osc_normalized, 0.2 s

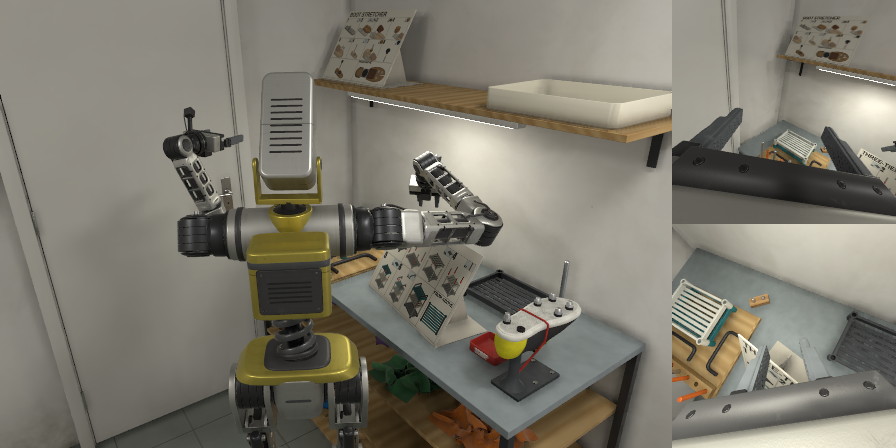R 523 -429 317, 55 -20 -81, -34 -94 0, 42. L 490 220 575, 90 -43 -7, -43 -90 -7, 110. Base. Camera -1059 -77 914, 92 -2 -38, -4 -100 -3

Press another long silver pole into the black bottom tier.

[0.120, 0.284, 0.026, 0.000, 0.001, 0.143, 0.24, 0.000, 0.000, 0.000, 0.000, 0.000, 0.000, -1.00, 0.000, 0.000, 0.000]
